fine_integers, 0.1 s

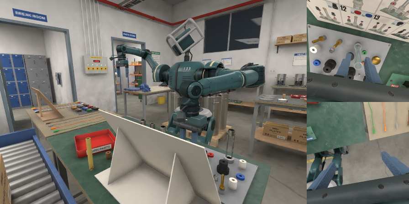R 285 -437 363, 0 0 -100, 0 -100 0, 110. L 538 331 124, 0 -1 -100, 0 -100 1, 32. Base. Camera 984 591 395, -70 -68 -20, -70 72 -2
28537,-43686,36273,-31414,-3,-2,11000,53766,33108,12357,31316,5,11,3186,0,0,0

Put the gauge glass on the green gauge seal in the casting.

28533,-43683,36274,-31415,-5,-4,11000,53765,33108,12157,31318,3,19,3186,-6,16,1
